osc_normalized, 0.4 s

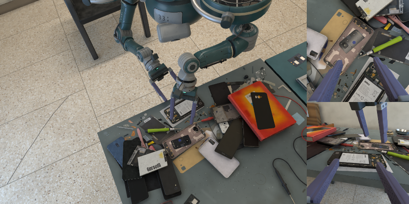R 382 100 791, 59 79 -18, 80 -60 -4, 80. L 500 171 823, 47 2 -88, 4 -100 -1, 66. Camera 890 311 1665, -43 -27 -86, -35 93 -12

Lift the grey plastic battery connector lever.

[0.000, -0.011, -0.010, 0.047, -0.025, 0.013, -1.00, -0.281, -0.059, -0.037, -0.050, -0.097, -0.724, -0.65]
